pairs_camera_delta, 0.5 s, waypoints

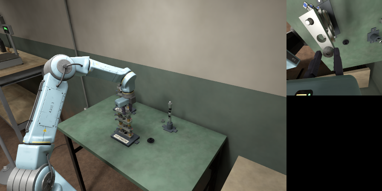R -74 79 1066, 5 87 48, 75 -35 56, 33. Base. Camera 767, -5 -88 -47

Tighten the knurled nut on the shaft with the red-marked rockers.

position x=-2 y=-1 z=+2 rotation rx=-0.2 ry=-7.2 rz=-4.2 | base forward=+0 left=+0 turn_left=+0.0
